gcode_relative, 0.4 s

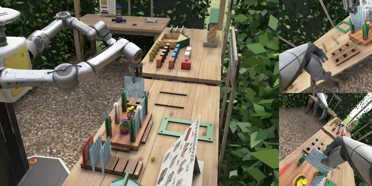R 731 129 252, -2 1 -100, 3 100 1, 0, tips 17 42 134, 25 58 135, 7 57 135, -11 56 131. L 560 441 240, 1 -1 -100, -100 9 -1, 42, tips 14 -22 134, 25 -80 135, 6 -80 135, -11 -80 132. Base. Camera 976 -1226 926, -14 86 -48, 99 15 -1

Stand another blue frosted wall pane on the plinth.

T1 G91 G1 X-0.8 Y0.2 Z-70.2 A0.6 B-0.4 C0.0 S0.0
T2 G91 G1 X0.0 Y-0.3 Z0.1 A0.0 B0.0 C0.0 S42.0
